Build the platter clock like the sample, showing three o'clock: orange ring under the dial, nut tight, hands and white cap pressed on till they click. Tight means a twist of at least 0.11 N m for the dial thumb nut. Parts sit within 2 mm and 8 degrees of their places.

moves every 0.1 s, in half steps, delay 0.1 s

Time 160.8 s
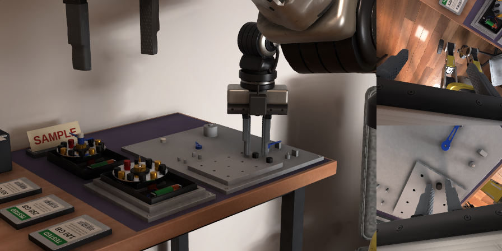C516 R529599531500600500600500493022e585525573 L476535433500600500557500582110e492481362

hold
hold
R499500501500500500487
hold
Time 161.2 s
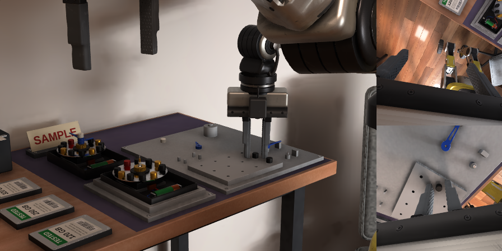C516 R529600531500600500600500493022e585525573 L476535433500600500557500582110e492481362

hold
hold
R499498499
R500488500500500500497
R496478496
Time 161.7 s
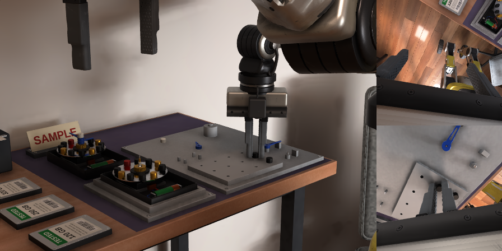C516 R529600531500600500600500493011e585525573 L476535433500600500557500582110e492481362

R474466480500506500500
R449460460500510500500
R427466444500512500500
R419476438500514500500e399490464
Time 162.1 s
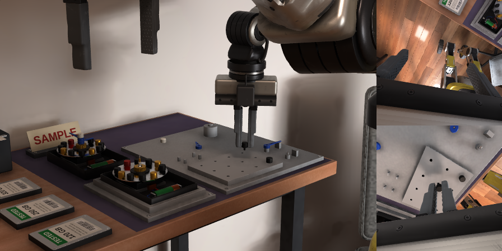C516 R521593526499600500599501488011e579523571 L476535433500600500557500582110e492481362

R415484437500514500500e399492455
R415488437500514500500e406496447
R416492435500514500500
R417494440500514500500
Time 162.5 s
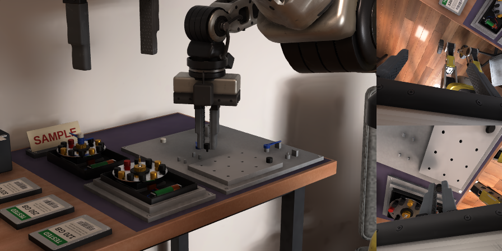C516 R503589512500600500597500477011e557522562 L476535433500600500557500582110e492481362

R427500444500512500500
R438506454499510501500
R454510466500508503500
R469514477500506503500
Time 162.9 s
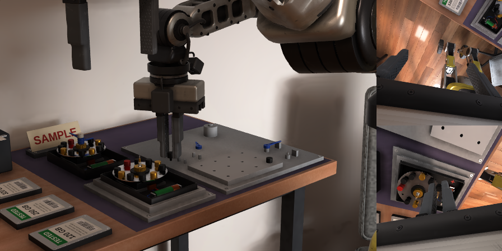C516 R487590500500600500595500469011e540524547 L476535433500600500557500582110e492481362

R484514488
R495514497
R501510501
R501506501
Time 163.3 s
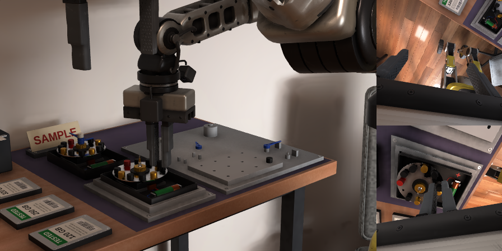C516 R485593498500600500594500467011e539525545 L476535433500600500557500582110e492481362

hold
R500502500
hold
hold
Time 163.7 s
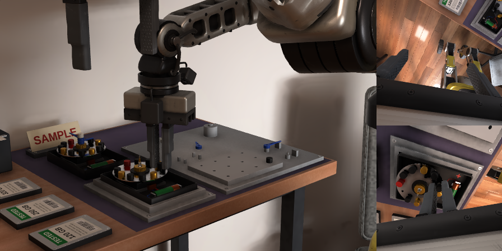C516 R485593498500600500595500467011e539526545 L476535433500600500557500582110e492481362

R500502500
R500506503
R500508503
R500508500
hold
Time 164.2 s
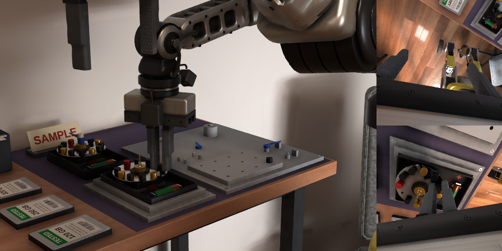C516 R485594499500600500595500467011e539526545 L476535433500600500557500582110e492481362

R500502500
hold
hold
R500504500
R500506500
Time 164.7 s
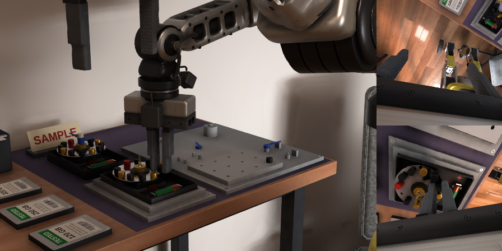C516 R485595499499600500595500467011e539527545 L476535433500600500557500582110e492481362

hold
R500502500500500500506
hold
hold
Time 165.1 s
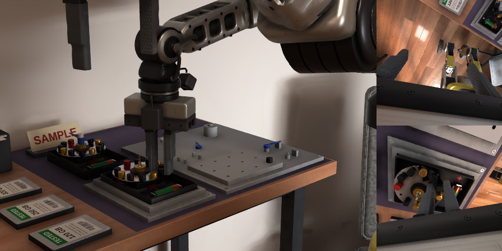C516 R485596499500600500595500467017e539527545 L476535433500600500557500582110e492481362

hold
R500492500
R504482502
R530476516
R560476532500500500505
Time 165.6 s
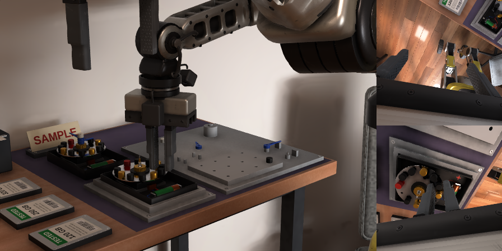C516 R486593499499600500595500468017e539526545 L476535433500600500557500582110e492481362

R580482542
R588492545
R591498548
R592502550
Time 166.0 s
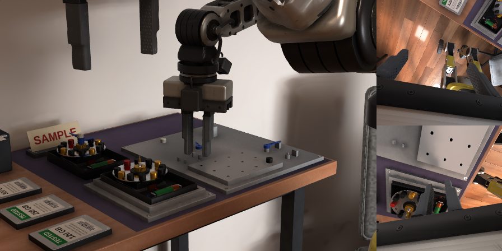C516 R506590509499600500595501467022e556523561 L476535433500600500557500582110e492481362

R593504548e583492549
R592506547e587494541
R587510544e589498534
R578514540
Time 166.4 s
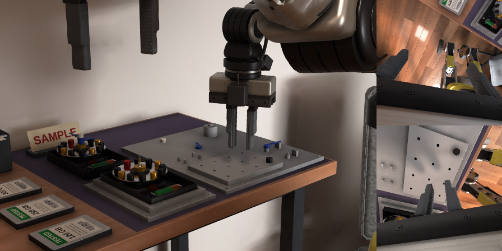C516 R525592520499600500595501467022e575522570 L476535433500600500557500582110e492481362

R559518531
R540520521
R521516511
R507512505
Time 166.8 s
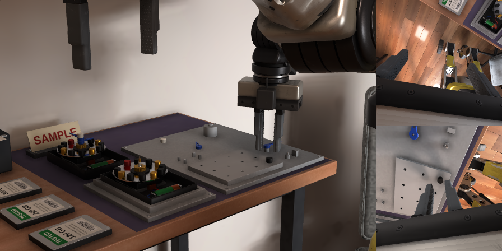C516 R534595524499600500595501467022e585523573 L476535433500600500557500582110e492481362

R500508500
R497506500
hold
hold
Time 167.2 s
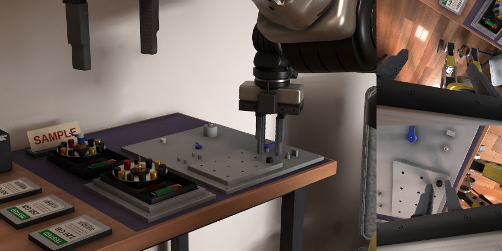C516 R535597525500600500595500467022e586524573 L476535433500600500557500582110e492481362

hold
R500506500
R500512500
R500516500
R500516500
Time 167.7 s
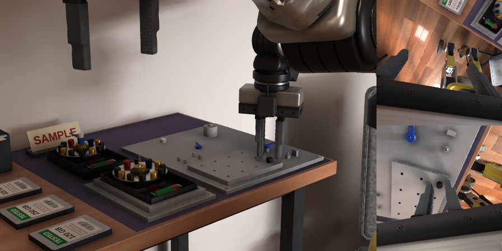C516 R535599525500600500595500467022e586525573 L476535433500600500557500582110e492481362

R500510500
R500504500
R500502500
R500502500500500500487
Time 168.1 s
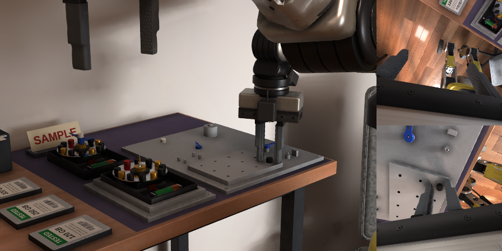C516 R535600525500600500595500467022e585526573 L476535433500600500557500582110e492481362

hold
hold
hold
R500494500
R500484500500500500497
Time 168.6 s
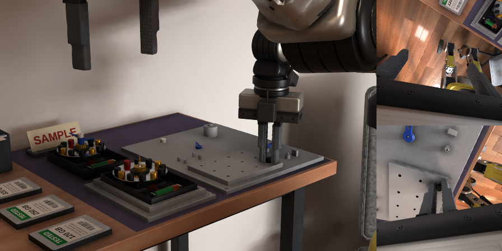C516 R535600525499600500595500467011e585526573 L476535433500600500557500582110e492481362

R486470496
R460456488
R432454480e431474486
R414462475
